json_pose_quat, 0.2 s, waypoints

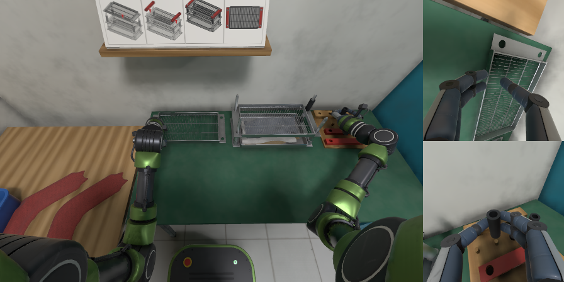R 683 -583 901, 87 -32 -38, -34 -94 0, 16, tips 0 -15 145, 12 18 146, -12 17 146. L 585 213 853, 37 5 -93, 91 14 38, 22, tips 0 20 146, 12 -18 147, -12 -19 146. Base. Head 0 55. Camera 106 -2 1509, 57 0 -82, 0 -100 0
{"right": {"position": [0.683, -0.583, 0.901], "rotation": [0.097, 0.817, -0.145, 0.550], "gripper": 0.016, "thumb": [0.000, -0.015, 0.145], "index": [0.012, 0.018, 0.146], "middle": [-0.012, 0.017, 0.146]}, "left": {"position": [0.585, 0.213, 0.853], "rotation": [0.127, 0.638, 0.746, 0.145], "gripper": 0.022, "thumb": [0.000, 0.020, 0.146], "index": [0.012, -0.018, 0.147], "middle": [-0.012, -0.019, 0.146]}, "base": [0.000, 0.000, 0.000], "head": [-0.001, 0.959]}

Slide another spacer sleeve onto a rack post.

{"right": {"position": [0.683, -0.579, 0.942], "gripper": 0.001, "thumb": [0.000, -0.008, 0.142], "index": [0.012, 0.011, 0.145], "middle": [-0.012, 0.011, 0.144]}}
